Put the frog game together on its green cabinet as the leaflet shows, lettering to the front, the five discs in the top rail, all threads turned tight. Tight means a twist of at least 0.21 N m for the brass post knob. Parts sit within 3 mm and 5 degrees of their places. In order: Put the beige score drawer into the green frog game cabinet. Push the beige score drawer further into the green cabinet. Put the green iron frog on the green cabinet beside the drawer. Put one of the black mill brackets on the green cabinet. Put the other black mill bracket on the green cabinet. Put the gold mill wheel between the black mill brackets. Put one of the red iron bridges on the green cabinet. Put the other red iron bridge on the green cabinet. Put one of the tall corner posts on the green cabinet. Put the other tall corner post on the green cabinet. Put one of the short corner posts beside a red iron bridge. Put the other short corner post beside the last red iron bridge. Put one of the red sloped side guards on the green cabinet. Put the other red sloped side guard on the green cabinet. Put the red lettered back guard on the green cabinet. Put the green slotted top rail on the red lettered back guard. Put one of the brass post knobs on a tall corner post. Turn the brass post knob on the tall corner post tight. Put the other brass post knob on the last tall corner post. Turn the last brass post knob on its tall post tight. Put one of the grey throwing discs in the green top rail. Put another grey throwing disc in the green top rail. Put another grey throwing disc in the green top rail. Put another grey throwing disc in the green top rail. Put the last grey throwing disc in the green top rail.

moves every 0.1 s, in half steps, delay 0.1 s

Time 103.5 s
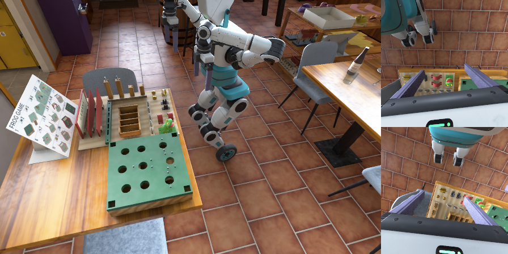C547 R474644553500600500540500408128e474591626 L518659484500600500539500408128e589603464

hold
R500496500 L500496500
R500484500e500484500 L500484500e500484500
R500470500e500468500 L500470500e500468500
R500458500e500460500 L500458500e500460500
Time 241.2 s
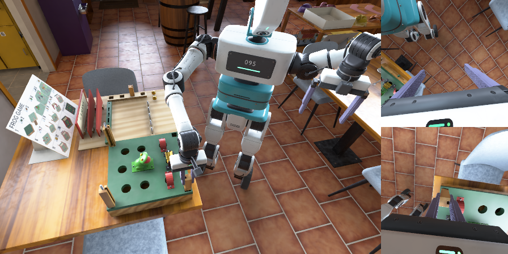C547 R502698361500600501403500477027e486627433 L623630393500600500594500465128e687573431

R500508500
R500512500
R500518500
R499524502
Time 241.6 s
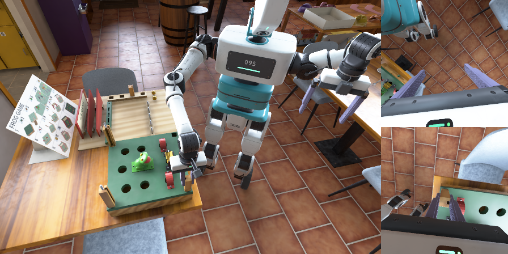C547 R502700360500600500403500477027e486628434 L623630393500600500594500465128e687573431

R499520502
R499516502
R499510502
hold
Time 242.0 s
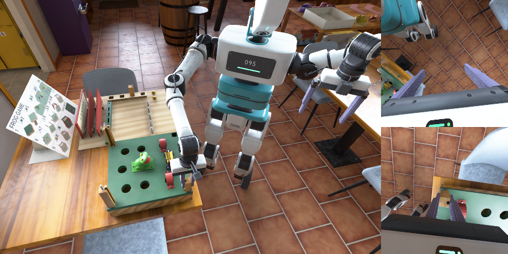C547 R502704360500600500403500477027e487629434 L623630393500600500594500465128e687573431

hold
R499506502503500499515
hold
hold
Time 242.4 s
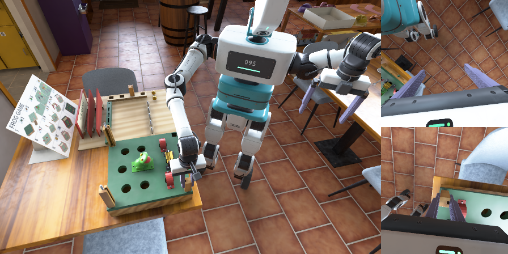C547 R502704360500600500403500477027e487629433 L623630393500600500594500465128e687573431

hold
hold
hold
hold
hold
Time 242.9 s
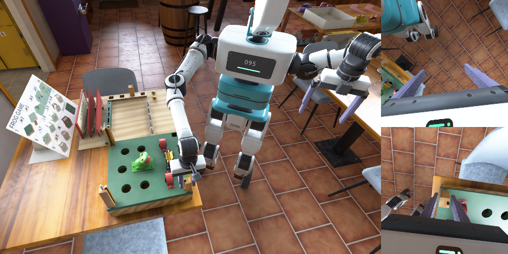C547 R502705361500600501403500477042e487630433 L623630393500600500594500465128e687573431

hold
R501486498
R500470500
R500450500
R496438507
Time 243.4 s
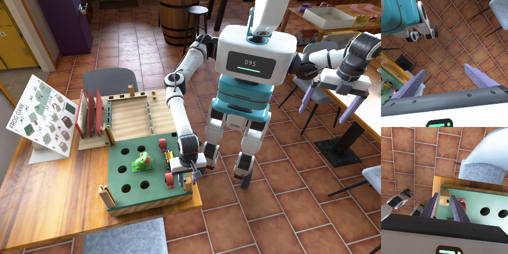C547 R502698360500600501403500477042e486627433 L623630393500600500594500465128e687573431

R483442529500508500500
R469454554500516500500
R457468574500520500500
R452480588500522500500
